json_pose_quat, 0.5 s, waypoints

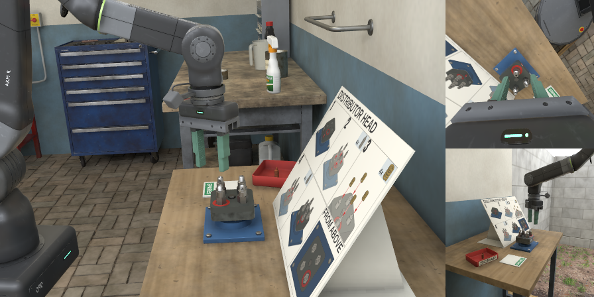R 537 13 149, 1 0 -100, -89 46 -1, 46. Base. Camera 713 -873 475, -16 94 -31, 99 15 -5
{"arm": {"position": [0.537, 0.013, 0.149], "rotation": [0.004, -0.518, 0.855, -0.001], "gripper": 0.046}, "base": [0.000, 0.000, 0.000]}

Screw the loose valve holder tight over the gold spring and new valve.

{"arm": {"position": [0.503, 0.008, 0.202], "rotation": [0.002, -0.814, 0.581, -0.001]}}
